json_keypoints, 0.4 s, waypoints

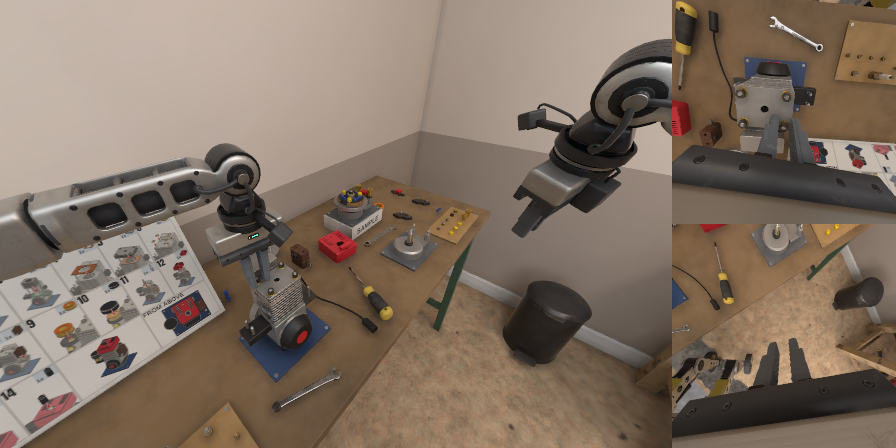R 409 -362 317, 28 -11 -95, 32 -93 20, 15. L 484 75 198, 0 -1 -100, -51 86 0, 15. Base. Camera 128 -14 540, 82 -13 -55, -16 -99 0
{"right": {"points": [375.8, -348.9, 431.6, 403.8, -345.6, 313.7, 415.1, -378.2, 320.7]}, "left": {"points": [484.9, 75.5, 317.8, 475.3, 90.0, 197.7, 493.4, 59.5, 197.8]}, "base": [0.0, 0.0, 0.000]}

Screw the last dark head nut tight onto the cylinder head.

{"right": {"points": [377.1, -349.1, 431.7, 404.4, -345.5, 313.6, 415.6, -378.2, 320.4]}, "left": {"points": [487.5, 73.6, 316.9, 470.0, 79.0, 197.0, 503.2, 66.5, 196.8]}, "base": [0.0, 0.1, -0.001]}
